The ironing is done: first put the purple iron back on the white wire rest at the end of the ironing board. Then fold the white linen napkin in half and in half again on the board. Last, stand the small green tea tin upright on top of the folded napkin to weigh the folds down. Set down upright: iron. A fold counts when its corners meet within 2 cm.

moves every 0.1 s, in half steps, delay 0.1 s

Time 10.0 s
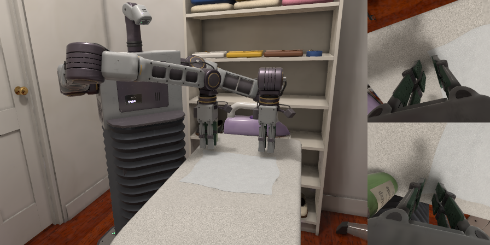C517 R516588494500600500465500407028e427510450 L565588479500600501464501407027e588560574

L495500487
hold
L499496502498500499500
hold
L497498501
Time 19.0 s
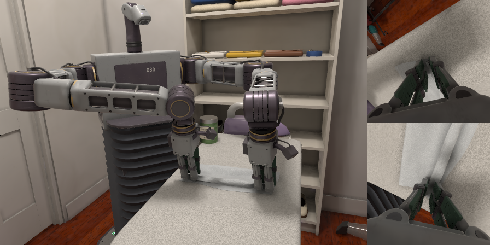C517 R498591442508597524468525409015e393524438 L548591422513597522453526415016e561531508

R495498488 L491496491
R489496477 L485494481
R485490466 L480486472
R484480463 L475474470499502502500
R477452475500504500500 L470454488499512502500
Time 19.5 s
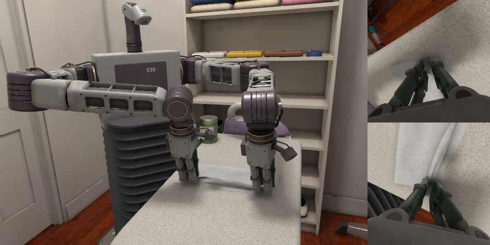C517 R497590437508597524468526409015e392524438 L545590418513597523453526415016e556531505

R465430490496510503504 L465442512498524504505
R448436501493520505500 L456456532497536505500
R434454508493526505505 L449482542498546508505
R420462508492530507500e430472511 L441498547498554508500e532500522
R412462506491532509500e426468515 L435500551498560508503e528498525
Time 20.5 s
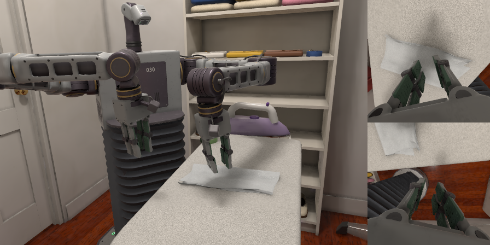C517 R460566435506599508428510431027e357511445 L516580435514599506403514480031e567527514

R420464508493530510503e443492530 L432498553499560511500e509508509
R437472507494524508500 L437508552500552509500
R458480504497516505500 L444526546499538506500
R479488503498510504500 L461532534500520504500
R492494503 L477528520501508503500
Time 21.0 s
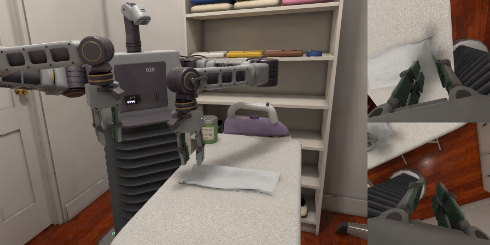C517 R441558437501600500413501451030e341509453 L498582449507600498405508530035e569529516

L490518511
L496506507
hold
hold
L504498502500500500497
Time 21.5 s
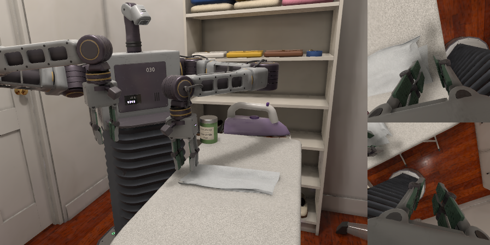C517 R440558437500600500412500453030e341509453 L495587451506600498406507534035e569532516

L513498495501500503500
L528498489500500504487
L545498480501502507500
L556500476503502508496
L541510484504502506500
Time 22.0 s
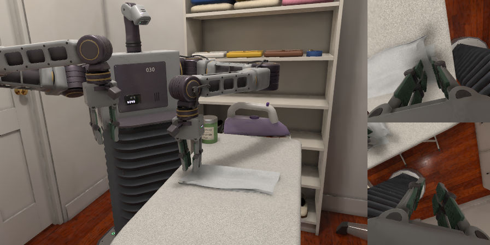C517 R440558437500600500412500453030e341509453 L501587448503600499406504534021e571533519

L521520494501500503500
L504514500
hold
hold
hold
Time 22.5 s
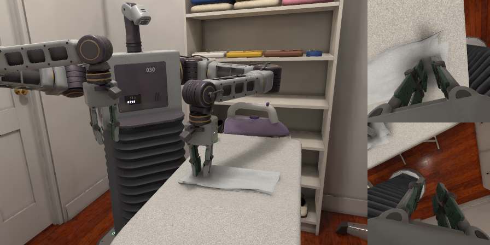C517 R440558437500600500412500453030e341509453 L506590446500600500406500535020e573535521

L501498503
L501502503e500498500
L501504503e500500500
L501506503e500502500
L501510503e500504500
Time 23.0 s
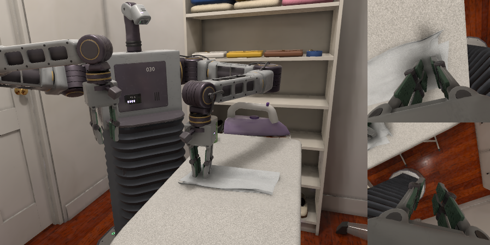C517 R440558437500600500412500453030e341509453 L506591446500600500406500535020e573534521

L499508502499502502500
L499508502
L501498503500500500500
hold
hold
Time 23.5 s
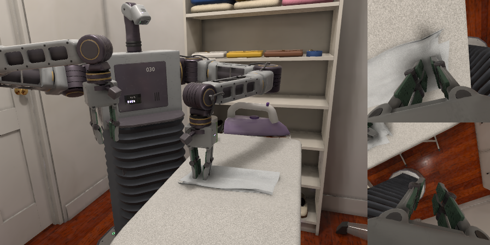C517 R440558437500600500412500453030e341509453 L507592446500600500406500535020e573535521

hold
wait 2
L500498504
L500498509
L499498515
L499498520
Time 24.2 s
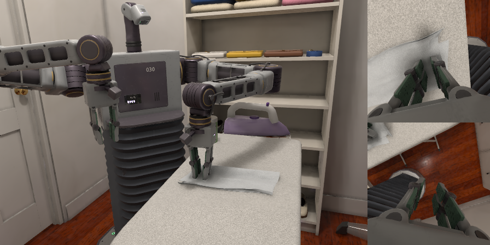C517 R440558437500600500412500453030e341509453 L506592447500600500406500535020e574535521

L500498522
L500498522
L500498522
L499498520
hold
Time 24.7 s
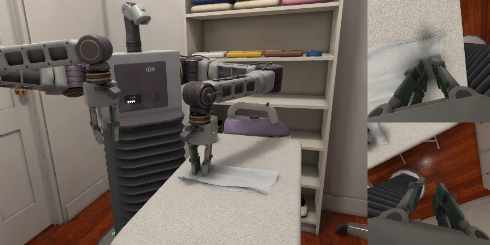C517 R440558437500600500412500453030e341509453 L506592452500600499406500535020e576535524

L500498504
hold
hold
L506500501
L510498498
L511486496
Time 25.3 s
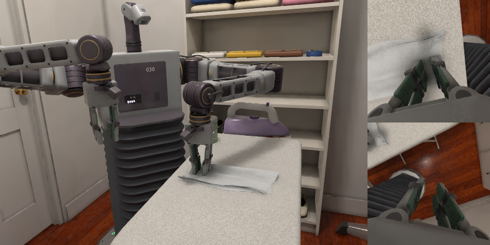C517 R440558437500600500412500453030e341509453 L507592453500600500406500535020e576535525

L504474497501502498511
L476470495498510495500
L449474491495516491514
L446482492495514491500
L461490494496510494500e475486470
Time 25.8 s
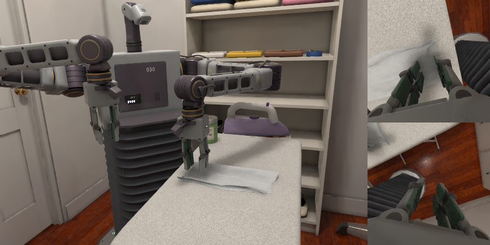C517 R440558437500600500412500453030e341509453 L501587450504600498410505543036e573533521

L483494498499506497500
L496496503
hold
hold
R496496500 L514496498499498502497
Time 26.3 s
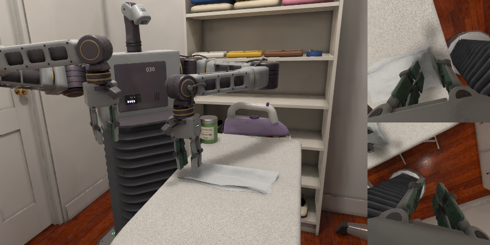C517 R440558437500600500412500453030e341509453 L497586450506600497411507546036e570531517

R489496499500502500500 L531492491501496503491
R484496497500504500500 L553488482503492504500
R479494492500504500500 L572486475502490505495
R470494488500506500500 L588488470501488507500
R466494488499508502500 L594490468501490507500
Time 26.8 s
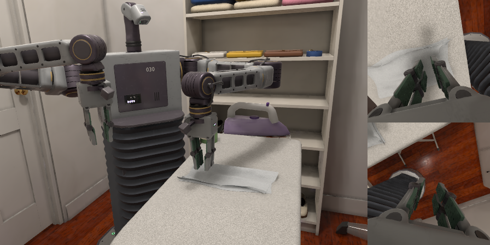C517 R436557435500600500411500455030e338510455 L508585445503600499409504541021e573531521

R467494490499506502500 L595500469501492503500
R473494491500506500500 L595508469500496500500
R481494493 L588514470e505500507
R488496497 L578516472
L556516481
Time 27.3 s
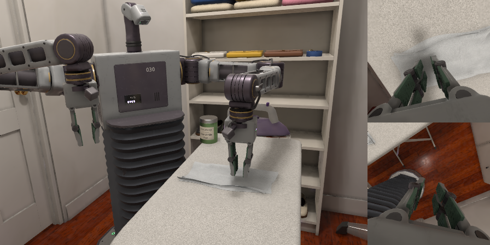C517 R428557432500600500408500460030e332513459 L536586435500600500407500536022e578532527

L531516491
L512510499
R498496504
hold
hold
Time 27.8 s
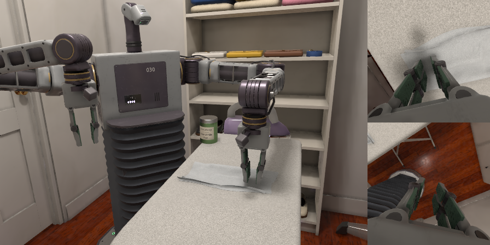C517 R428556432500600500408500460030e331513459 L542590433500600500407500536022e578533527

hold
L499502502
L499506502
L501508503499498502500
L501508503
L501508503500500500500
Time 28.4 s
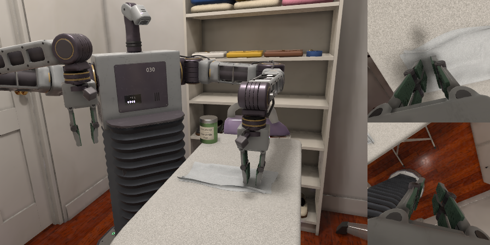C517 R428556431500600500408500460030e331513459 L542591433500600500406500535022e578534528

L499508502
L499498502500500500497
hold
hold
hold
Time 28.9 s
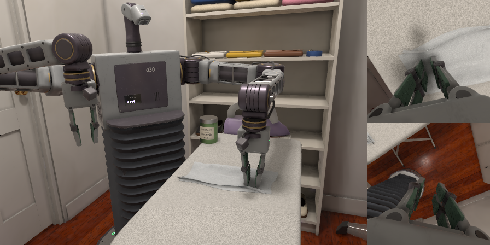C517 R428556432500600500408500460030e331513459 L542592433500600500406500535019e578535527

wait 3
L501498503
L503498504
L506500505
L510500507
L514498509
L514498509
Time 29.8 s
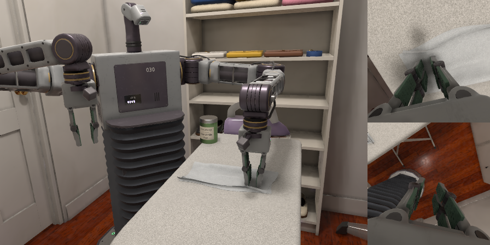C517 R428556432500600500408500460030e331513459 L543592433500600500406500535019e578535528

L508496506
L503490504
L499482502
L502474501500500500508
L512476493501500503500
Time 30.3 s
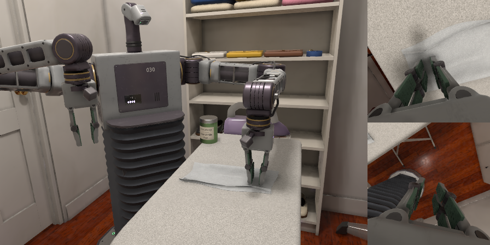C517 R428556431500600500408500460030e331513459 L545591434500600500406500535019e579534529

L525480485504502506515
L530488484503502508500
L530492484501500507500
L523496489502500505500
L513496495
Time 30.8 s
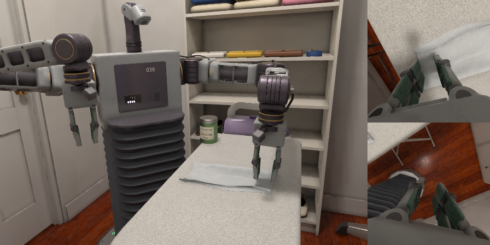C517 R428557431500600500408500460030e331513459 L551587430494600502407494536034e578534527

L505498498
L502496501500500500503
L499498502500500500503
hold
hold
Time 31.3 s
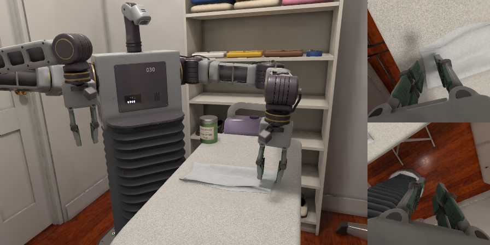C517 R428556432500600500408500460030e331513459 L553587429493600503407493536037e577534526

hold
L501498503498502499500
L501502503498506499500
L501506503500510500500
L499508502500510500500
L499508502500510500500
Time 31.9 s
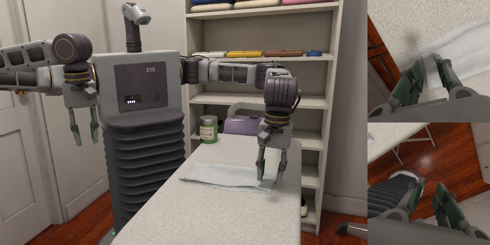C517 R428556432500600500408500460030e331513459 L553588429494600502408493539037e577534527

L500508504500510500500
L501508503500508500500
L501506503
L501506503500502500500
L501508503
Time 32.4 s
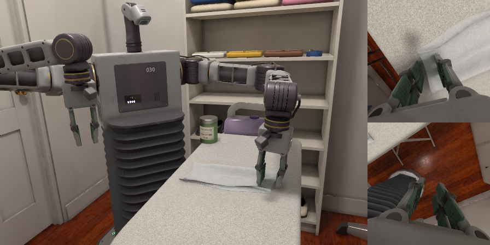C517 R428556432500600500408500460030e331513459 L553591429494600503412493546037e577535526

L499508502
L499508502
L499498502
hold
hold
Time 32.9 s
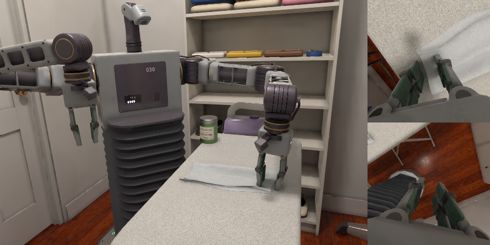C517 R428556432500600500408500460030e331513459 L553592429494600503412493547037e577536526

hold
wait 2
L501500503
L498502504500500500488
L495504506
L489504508500500500475
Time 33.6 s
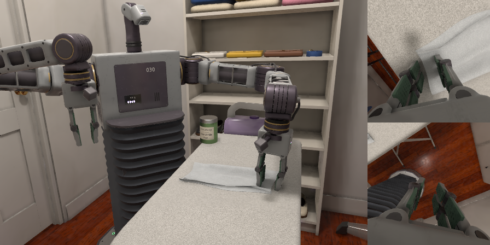C517 R428556432500600500408500460030e331513459 L553592429494600503412494547037e577536526

L486504511
L483504512502502501462
L483504512
L484504510
L489502508
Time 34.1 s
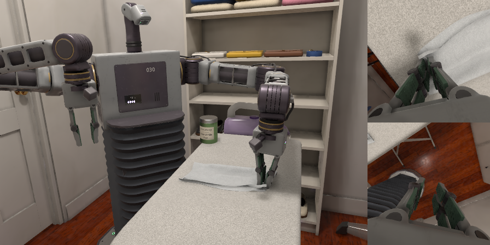C517 R428556432500600500408500460030e331513459 L550593431495600502412494547006e578537527

L492498507
L482480509499498497500
L469458514495496491500
L459446516494496486500
L458450517494496484500
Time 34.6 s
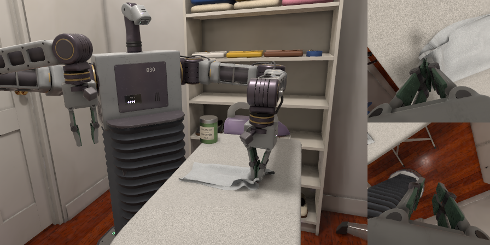C517 R428557431500600500408500460030e331513459 L545587433499600501411499546002e578535528

L472470511496498489500
L491490505
hold
hold
hold
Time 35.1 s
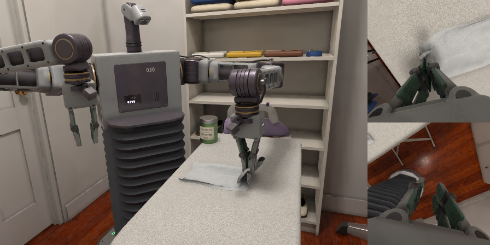C517 R428557431500600500408500460030e331513459 L540583435505600498411505545002e578532527

hold
hold
hold
L490488506498498495500
L477476511495496491500
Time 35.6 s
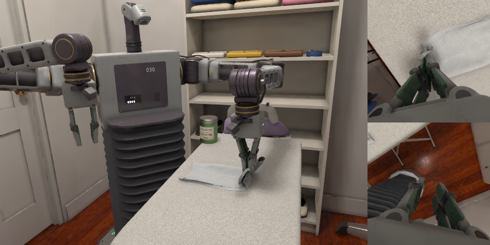C517 R428556432500600500408500460030e331513459 L540582435506600498411506544002e578532527

L454460517491494482500e488474483
L437454525490492475500e483468476
L424466528488492470500e473472464
L420486528487492467500e464478456
L416512530487492467500e453486446
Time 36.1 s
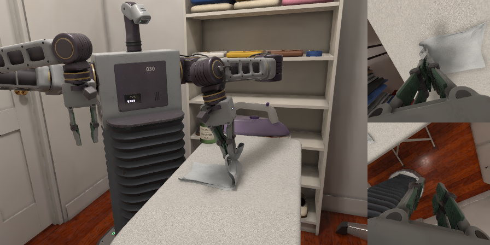C517 R428556432500600500408500460030e331513459 L524574440527596490412529537002e575526523

L416526530486490469500e443464443
L421538530487492472500e431442442
L431542528489494477500e424444445
L450532520492496485500e441466460
L469520514497498492500
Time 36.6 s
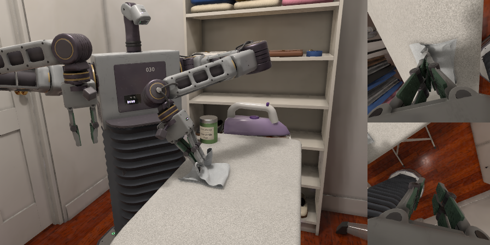C517 R427556431500600500408500460030e331513459 L502583447553583482421556526002e558514508

L488510507499498497500
hold
hold
hold
hold
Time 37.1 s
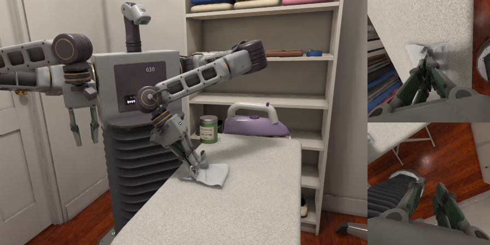C517 R428556431500600500408500460030e332513459 L500586448555582482422557525002e554514505

hold
hold
hold
hold
hold
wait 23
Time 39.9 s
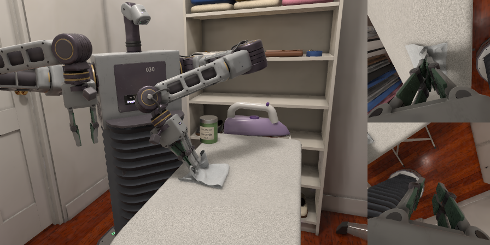C517 R428557431500600500408500460030e331513459 L499586448555582482422557525002e554514505

hold
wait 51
L492506507
L484514510
L481516511
L482514509500500500514
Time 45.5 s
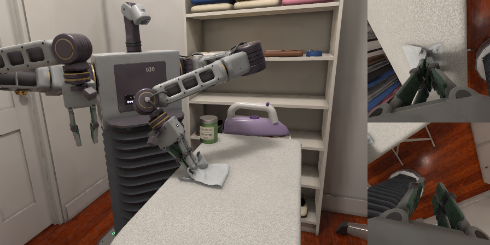C517 R428556431500600500408500460030e331513459 L497588449555582482422558525002e552515504

L489510508
hold
hold
hold
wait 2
L499498502502500505500
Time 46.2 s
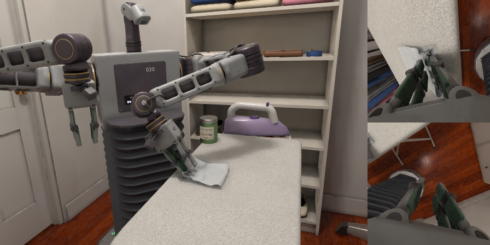C517 R428556431500600500408500460030e332513459 L495590450555582482422557525017e551516502

L496498503504502511500
L494498504505500513500
L493498505504500515500
L493500505505500518500
L491500505505500518500
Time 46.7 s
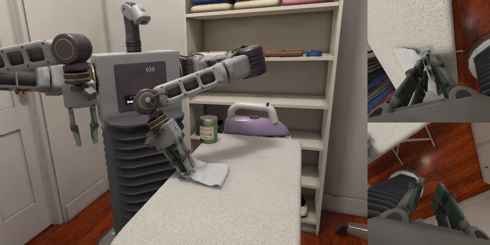C517 R428556431500600500408500460030e331513459 L494590450547587485417549527017e554518504

L491500505505500518500
L493498505506500519500
L493498505506500519500
L493498505506500516500
L490486506506500516500
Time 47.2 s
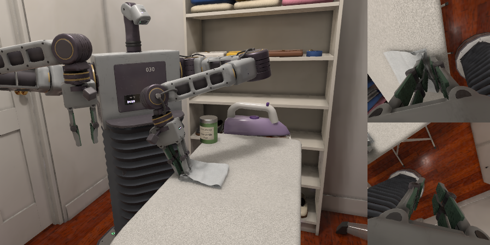C517 R428557431500600500408500460030e331513459 L491591451531595490410532529017e559521507

L491472505506500516508e511496510
L496446498506502516500e512484512
L505424494506504516521
L518434486507504521500
L527460482507506526512
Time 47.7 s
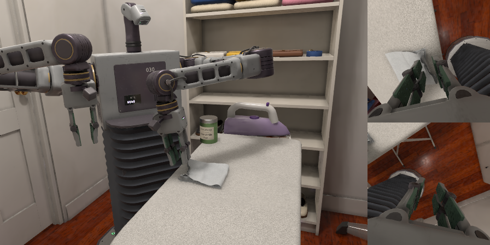C517 R428557431500600500408500460030e331513459 L490580450516599495407517532033e563519511

L523478485507504521500
L516488490505502513500
L506492496502502505500
hold
L500498504500500500500
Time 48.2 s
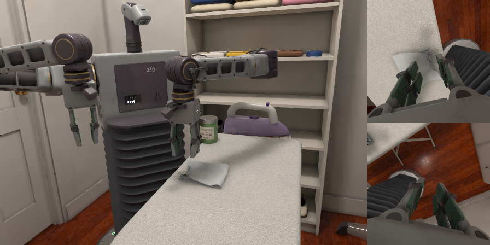C517 R428557431500600500408500460030e331513459 L495574446500600500407500536045e568521515

hold
hold
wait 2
L502498501
hold
hold
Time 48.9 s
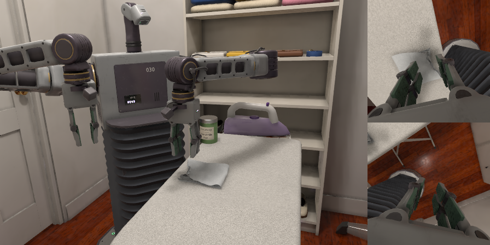C517 R428556431500600500408500460030e331513459 L495574447500600500407500536045e568522515

hold
L501512498500500500482
L502530492500500500463
L503552488
L503564488e496526494
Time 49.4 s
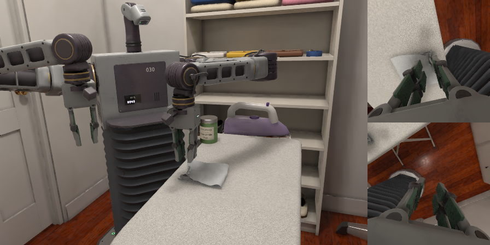C517 R428556432500600500408500460030e331513459 L495579445500600500407500536015e567523515

L501556494e495522493
L500536500e497516496
L500524504e500510500
Re502506496 L501516503e500508500
L501508503
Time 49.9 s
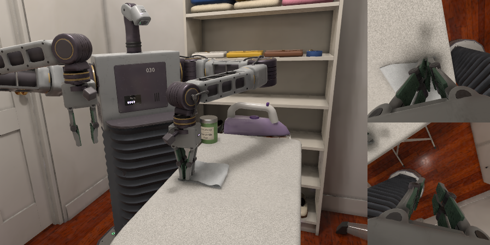C517 R428556431500600500408500460030e331513459 L495591443500600500407500536006e567528514

hold
hold
hold
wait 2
R512496512500500500503 L501484503500498500500
R523498525500502500509 L503468504
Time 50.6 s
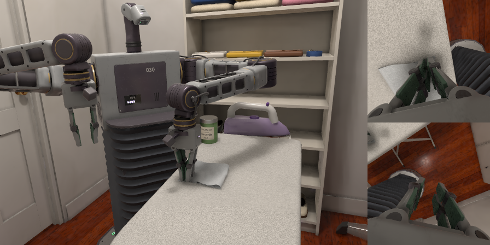C517 R428557431500600500408500460030e331514459 L495592443500600500407500536006e567529514

R541498544e528480483 L511444505
R557498561500504500507 L523426507
R568498571 L551430514
R572500575500504500507 L579446521
R575498574500506500500e570470470 L591454522
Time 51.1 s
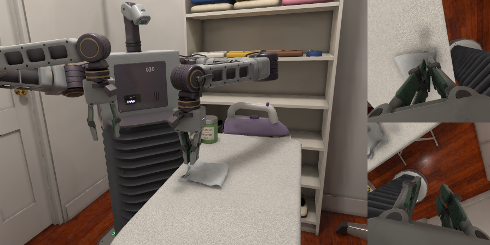C517 R440557444500600500407500462046e340509453 L501578445500600500406500535006e570523518

R574498576500506500507e576468472 L593456523500500500503
R572500575500504500500e579470474 L591460522
R572498575501504498508e584472479 L593462523500498500504
R572498575501506498500e588474483 L594466526
R570498574501506498507e593478487 L592470530500498500505
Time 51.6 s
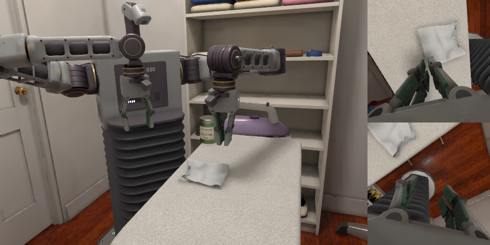C517 R460557464499600500406499467068e362500446 L527567450500600499406500535012e582521534

R571498573501504498500e595478493 L593472532
R573498574499504497508e598478499 L593476532501498498508
R573500574499504497500e599480506 L592480534
R571500573501504498508e599482512 L592484534501496498508
R569498574501506498500 L594486535
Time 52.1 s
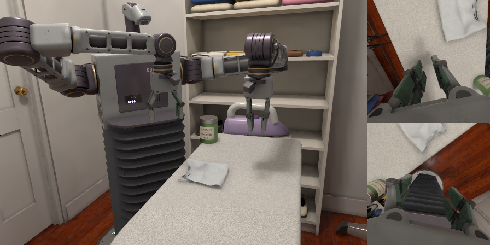C517 R481558485500600499404499471083e389493446 L553560459500600499406500533025e589521552

R570498572501506498507 L592484536500496500508e510500547
R571498573501504498500 L592484536e508500546
R571500573501504498503 L592484536501498498507e506500538
R570508572 L585486535501496498500
R568514571501502498500 L575486530501496498503
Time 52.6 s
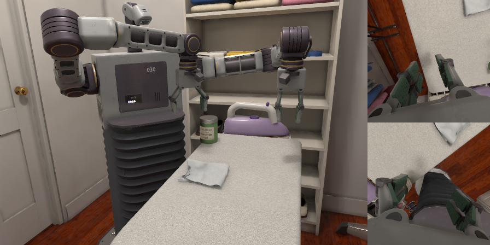C517 R499558503499600500403499475098e416489453 L577557468499600499405499530043e592521566

R564518565 L555490520
R559520558 L533492514
R542516543 L514494507
R524508527
R510502512
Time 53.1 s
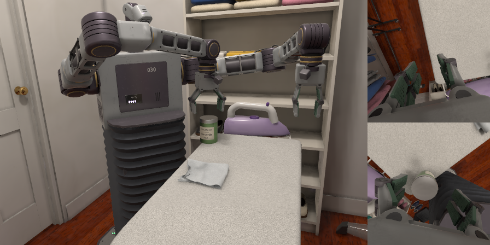C517 R517564521499600500403499477099e437491464 L594556474500600500404500528050e592522571

hold
R498496499
hold
hold
hold
L495496502
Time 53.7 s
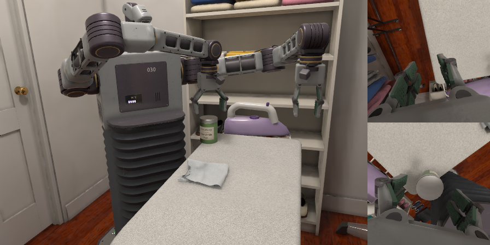C517 R519565524500600500403500477099e438492465 L594555474500600500404500529050e592522571

R496498498e499496502 L493494501
hold
hold
hold
R496508500
